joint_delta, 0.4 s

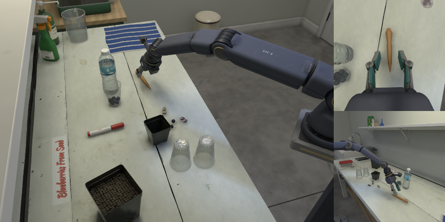R joints 2 79 -20 42 3 29 30, 806 -161 62, 48 -31 -82, -55 -84 0, 46. Camera 231 700 771, 35 -65 -67, -88 -48 0

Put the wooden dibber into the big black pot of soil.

R501536496479501486511500
